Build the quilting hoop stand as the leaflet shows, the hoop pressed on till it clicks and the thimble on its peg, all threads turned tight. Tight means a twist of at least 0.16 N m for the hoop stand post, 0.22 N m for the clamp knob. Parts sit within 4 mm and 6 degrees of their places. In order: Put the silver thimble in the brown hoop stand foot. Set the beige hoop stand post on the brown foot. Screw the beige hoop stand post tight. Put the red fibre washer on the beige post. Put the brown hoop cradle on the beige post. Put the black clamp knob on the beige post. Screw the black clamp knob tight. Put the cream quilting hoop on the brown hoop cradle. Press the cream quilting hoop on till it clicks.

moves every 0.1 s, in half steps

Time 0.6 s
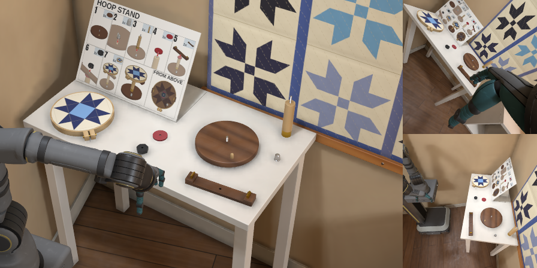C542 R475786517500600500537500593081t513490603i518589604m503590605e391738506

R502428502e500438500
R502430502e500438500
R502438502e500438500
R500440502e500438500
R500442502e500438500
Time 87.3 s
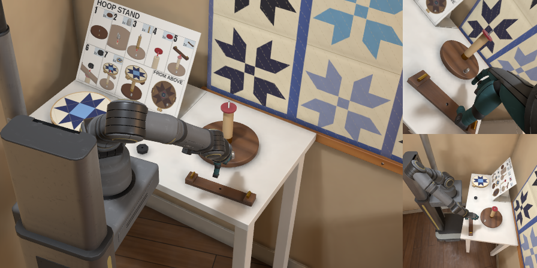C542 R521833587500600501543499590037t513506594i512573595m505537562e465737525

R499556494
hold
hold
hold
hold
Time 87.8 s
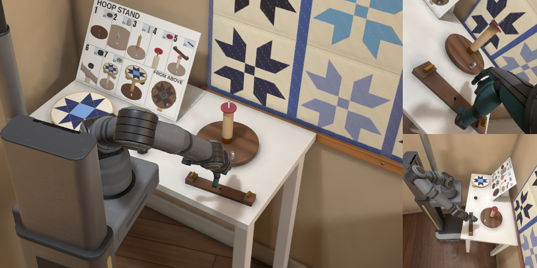C542 R521842585500600500543500590037t513506594i512573595m505537562e469741524

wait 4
R500500502
hold
hold
Ri500501502m500500501
Rt500497505i501505506m500501510
R502500502t500492509i504511509m499509527
Rt500487508i504513507m499533539
Rt501488504i505509503m500550532
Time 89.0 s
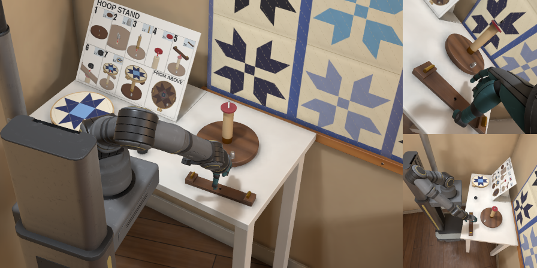C542 R521842586500600500543500590054t513498603i515585604m504545589e469741524

Rt500493501i505504501m501540516
Rt500496500m501525503
Ri502501500m501510499
hold
R500500502t500502501i500495501m500498500
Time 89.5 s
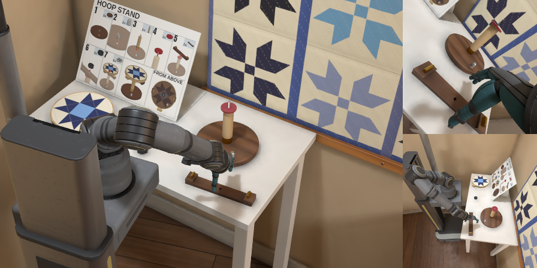C542 R521842586500600500543500590081t513490603i520589604m505589605e469741524

R500504502t500508501i500489501m500491500
R500510502t500511501i500487501m500488500
R500520502t500512501i500488500m500488500
R500526502i500496500m500495500
R500534502t500506499i500496500m500495500
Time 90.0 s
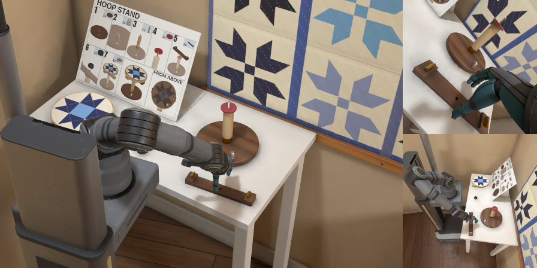C542 R521844586500600500543500590059t513503606i520574606m505575605e471742523

R498536502t500503498m500496500
R498536502t500496500m500497500
R500534502t500504500i500494499m500494499
R500526502t500501500i500501500m501500500
R502520502t500509500i500498500m500497500
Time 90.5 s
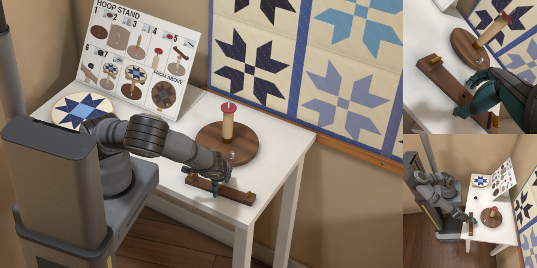C542 R520850586500600500543500590051t513506605i520569605m505569605e475745523

R500512500t500498499i500502500m500502500
Rt500499500i500499500m499500500
Rt500499499i500501500m500502500
Rt500501500m500501500
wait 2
R502500502t500505500i500495500m500495500
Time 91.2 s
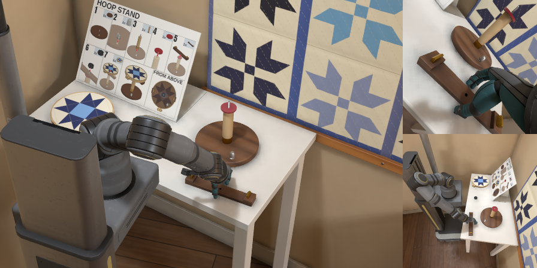C542 R520852586500600500543500590051t513508605i520571605m505571605e476746523

hold
Ri500495500m500495500
Rt500504500i500495500m500495500
R500500502t500504500i500495500m500495500
Rt500504500i500495500m500495500
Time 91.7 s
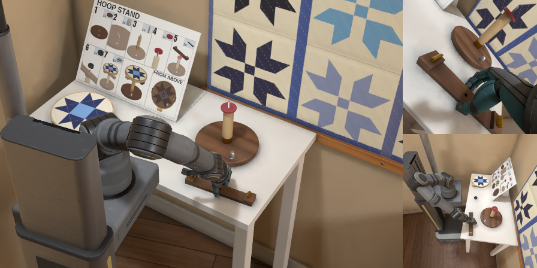C542 R520852586500600500543500590036t513514605i520563605m505563605e476746523

Rt500504500i500495500m500495500
Rt500504500i500495500m500495500
Rt500503500i500498500m500499500
Rt500511498i499496499m500497499
Rt501519496i499492498m500493498
Rt502522495i499491498m500492497
R500494502t502522494i499488497m500489496
R500484502
R502464502
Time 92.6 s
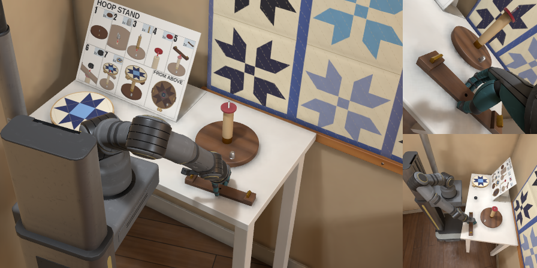C542 R520851586500600500543500590031t513517604i520560605m506560605e476746523

R502438502500502500500
R503410509
R501384516500504500500
R503366531500504500500
R505356547500506500500
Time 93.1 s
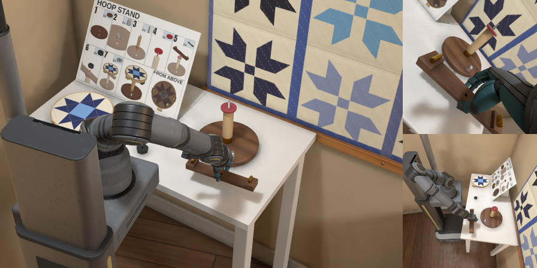C542 R521835587501600500545500589030t513517604i520560605m506560605e466737526

R507356570500506502500
R509366593500506502500
R514380616500506502500
R517398634
R517416647500504500500
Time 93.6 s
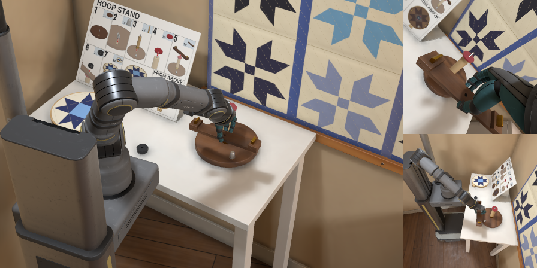C542 R523811603500600499548501588030t513517604i520560605m506560605e458726539

R518432651502506500500
R517444649
R517460636502506498500
R514480612
R512504577500504498500
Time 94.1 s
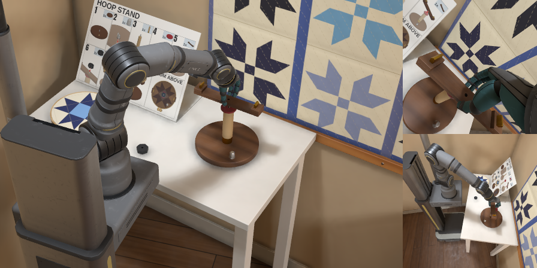C542 R526801629499600499551501586030t513517604i520560605m506560605e463722557

R507518544
hold
hold
R502504502
hold
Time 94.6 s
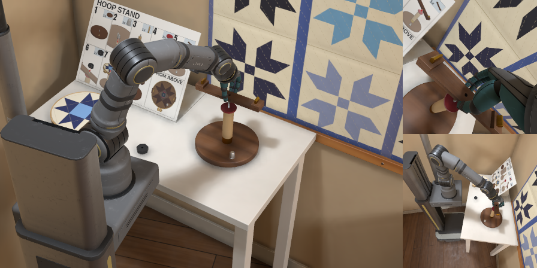C542 R527803635500600499552501585030t513517604i520560605m506560605e466722561

hold
hold
R500502500
R500506498502496500500t503521495
R500510498504492499500
R501512496504490499500
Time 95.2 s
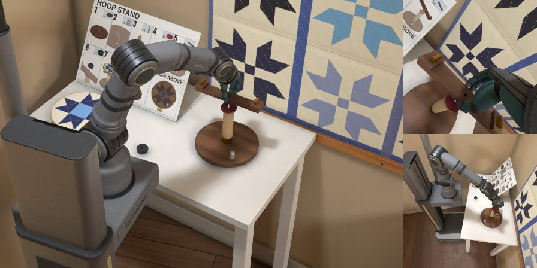C542 R527804635500600500550500587031t514517605i520560605m506560605e467723560

R500514498504490499500
R500514498
R500514500
R500514500
R500514500
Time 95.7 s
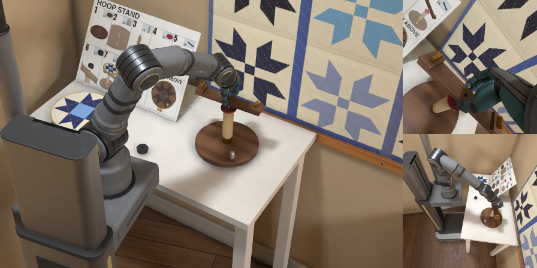C542 R527807634501600502547498588031t514516605i520560605m506560605e470724558

R500514500
R502514500
R502514500
R500514502
R500514502
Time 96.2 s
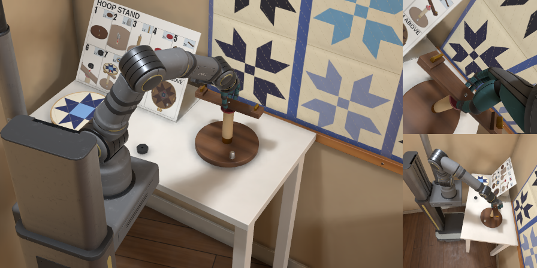C542 R527810634501600502547498588031t514516605i520560605m506560605e471725558

R500514500
R500512500
R500510500
R500508500
hold
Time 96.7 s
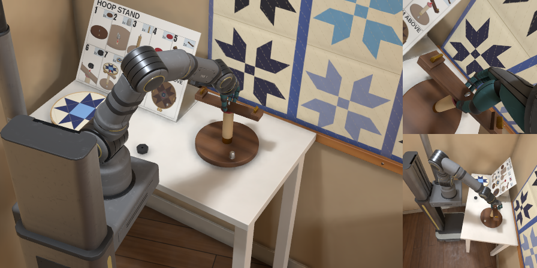C542 R527812634501600502547498588031t514516605i520560605m506560605e472726558

hold
R500502502t500521494m499490497
hold
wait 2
Rt501517496i499491498m500492498
Rt500507499i500496499m500497499
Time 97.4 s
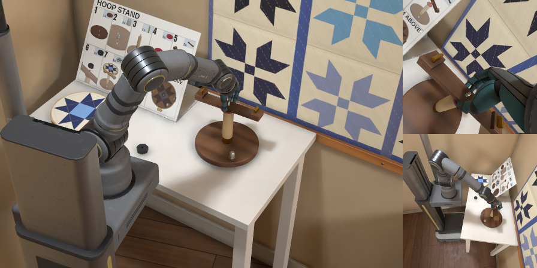C542 R527812634501600502547498588031t513517604i520560605m505560605e472726558

Rt500499500i500501500m500501500
Rt500499500i500501500m500501500
Rt500499500i500502500m500502500
Rt500498500i500502500m500502500
Rt500495500i500506500m500506500
R502500500t500490500i500510500m500512500
Rt500492500m500511500
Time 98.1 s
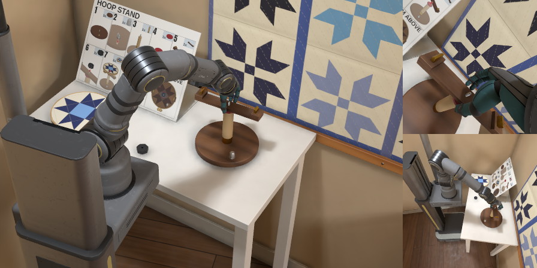C542 R527812634501600502547498588048t513508605i520569606m505569605e473726558

Rt500496500m500506500
Rm500501500
Rt500501500
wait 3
R500488502
R500474502500502500500
R498456500500512500500
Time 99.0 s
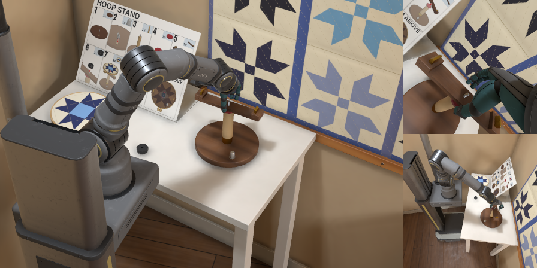C542 R527810634501600502547498588053t513507604i520572605m505572605e472725558

R492446499498528502500
R482446499498556502500
R468452499498582502500
R454464499500602500500
R446476497500610500500
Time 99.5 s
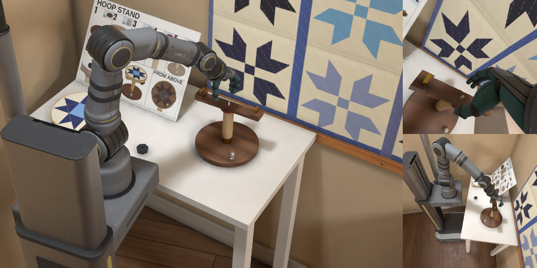C542 R522801634500600501579500562053t513507604i520572605m505572605e453719569

R440490494500614500500
R438504492498618500500
R438516492498620500500
R438524494498620500500
R440528494500616502500
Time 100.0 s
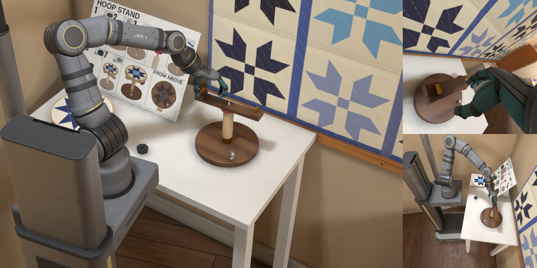C542 R510802632500600500600500492053t513507604i520572605m505572605e422727592

R440530494500612502500
R442532495500592502500
R442532495500570502500
R436536494500544500500
R428540493
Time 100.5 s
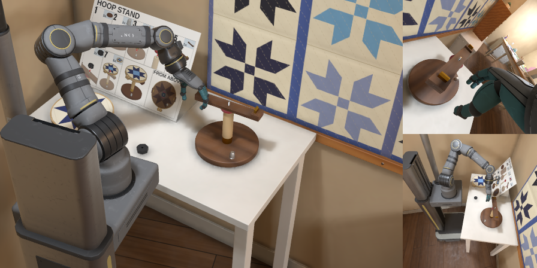C542 R499808632500600501583500444053t513507604i520572605m505572605e412741604

R414552490
R400564490
R386576488
R381584487500500502500
R381592485
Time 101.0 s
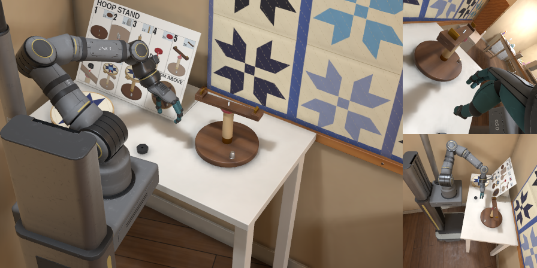C542 R479821630500600501581500442053t513507604i520572605m505572605e400746598

R387600486
R401602488
R419598489
R442586493
R464570496
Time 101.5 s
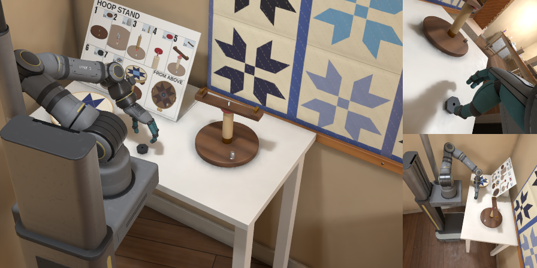C542 R463839628500600500581500442053t513507604i520572605m505572605e392752592

R484548497
R494528499
hold
hold
R502500500
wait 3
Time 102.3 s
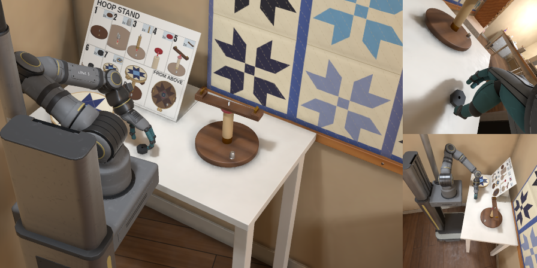C542 R461844627500600500581500442053t513507604i520572605m505572605e391755594

hold
R504498499
hold
hold
R502500500
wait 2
R502506500
R502512500
R502520500498500500500
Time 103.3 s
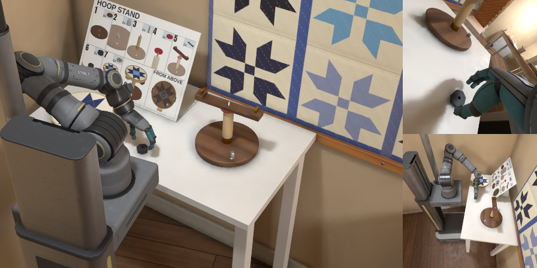C542 R461844627500600500581500442053t513507604i520572605m505572605e391755594

R500526500
R500530500
R502530500
R502526498
R502520500
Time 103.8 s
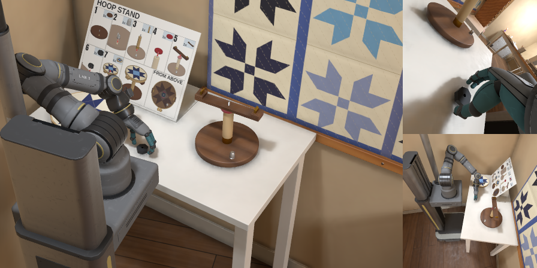C542 R461849627500600499581500442053t513507604i520572605m505572605e391758597

hold
R502506500
hold
hold
hold
Rt500503500i500498500m500497500
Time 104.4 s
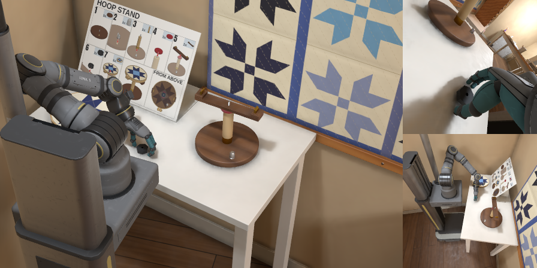C542 R461851627500600500581500442053t513507604i520572605m505572605e391759597

Rt500505500i500495500m500495500
Rm500495500
Rt500505500i500495500m500495500
Rt500504500i500495500m500495500
Rt500504500i500495500m500495500
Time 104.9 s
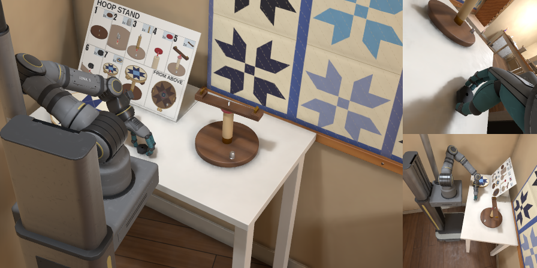C542 R461851627500600500581500442039t513513605i520565605m505565605e391759597

Rt500504500i500495500m500495500
Rt500504500i500494500m500495500
Rt500504500i500494500m500495500
Rt499500500i500499500m501500500
Rt500506499i499498499m500499499
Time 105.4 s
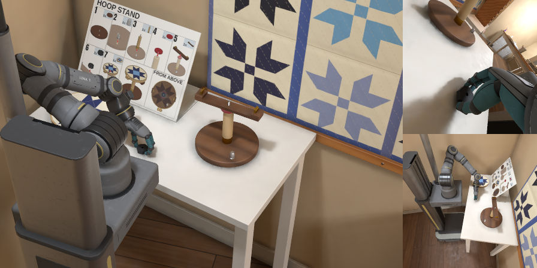C542 R461851627500600500581500442033t513515605i521560606m506561605e391759597

Rt501512498i499496499m500496499
R502498500t501515497i499494498m500494498
R502486500m500494498
R502470500t501512498i499493499m500493498
R506442503t501509499i499494500m500494499
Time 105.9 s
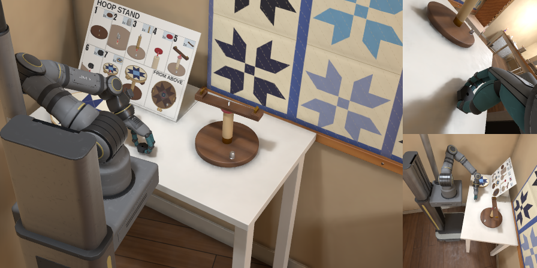C542 R461849627500600500581500442031t513517604i520560605m506560605e391758597

R511418506
R525388510t501510498i499495499
R537368512t501512498
R556354515t501513497i499494498
R574352516t501514497m499494498
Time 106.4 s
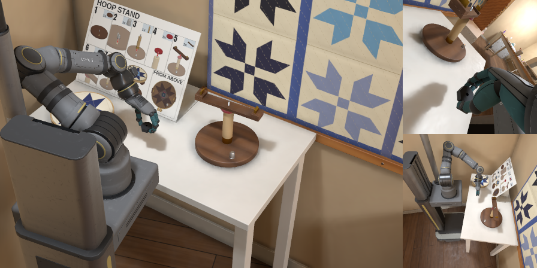C542 R465830629500600500581500442031t513516605i520559605m506560605e394749591

R598358518t501515497i499493499m499493498
R617368517
R635384516
R647400516500498498500i499493498
R658416515500484498500
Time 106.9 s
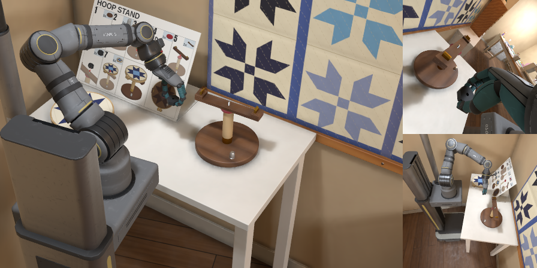C542 R488805633499600500581500442030t513517604i520559606m505560605e404741597

R664428514500462498500
R666440513500428498500
R666454511500396498500
R651478504500372498500
R630504499502362498500
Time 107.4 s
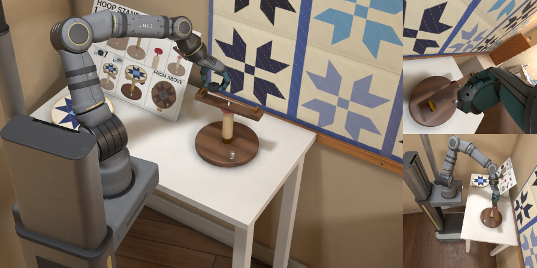C542 R518796635498600499600501490030t513517604i520559605m505560605e425729597

R588520494502370498500
R551528496505382497500
R523526498505394497500
R509518497505402497500
R504508499503404496500
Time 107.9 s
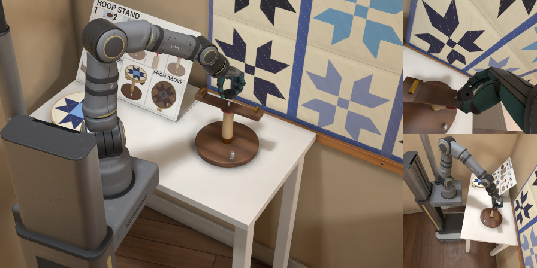C542 R526801633499600498581502559030t513517604i520559605m505560605e448720578

R502502500503404496500
R502500502504394499500
R501500506504380501500
R503500507506366501500
R501500506506356501500
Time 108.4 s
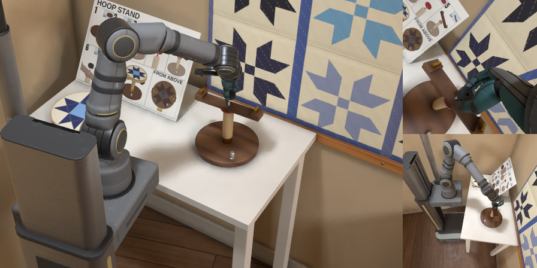C542 R527801633500600498522502597030t513517604i520559605m505560605e455721582

R501502506506352501500
R499504504504352503500
R500506502502352502500
R498506500502352502500
R498506498500352502500
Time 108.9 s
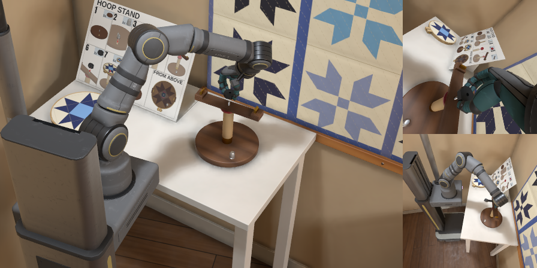C542 R527802634501600500434501575030t513517604i520559605m505560605e472732594

R498506498500354502500
R498504500500358502500
R500504500500364502500e554572527
R500504500500384502500e542558515
R500502500500412502500
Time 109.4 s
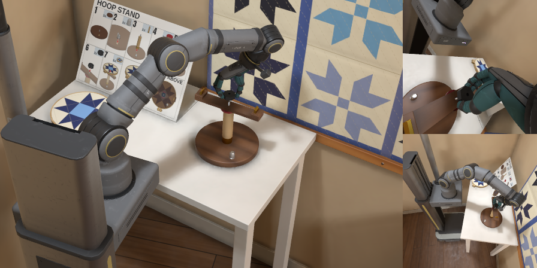C542 R526803634500600500400500497030t513517604i520559605m505560605e484746600

R502502500500444502500e518526501
R500500500
Rt500511498i500495499m501494498
Rt500510498m501495498
hold
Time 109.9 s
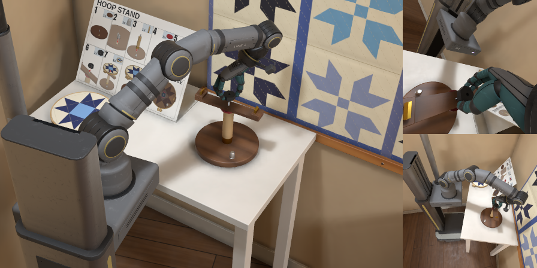C542 R527803634499600500402499479030t512517604i520559605m506560605e486749600

Rt501510498
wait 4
R498500500
hold
hold
hold
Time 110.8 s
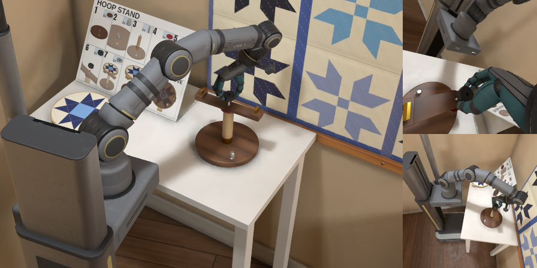C542 R526803634499600500402499480031t513516604i521559605m506560605e486749600

hold
R500502500500500498500
R502504500
R502508500e505498493
R502510500502500500500t502510498m499495498e508500491
R502512500502500500500e508500491
R500512500
